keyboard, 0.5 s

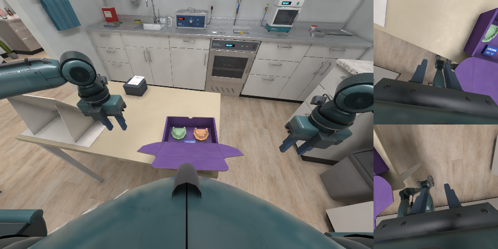R 332 352 206, -1 100 -1, 98 0 -18, 40. L -249 343 294, 1 100 1, 100 -1 0, 40. Base. Head 0 49. Camera 1344, 0 75 66, 100 0 0

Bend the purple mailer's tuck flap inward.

B 11 30 -4.9
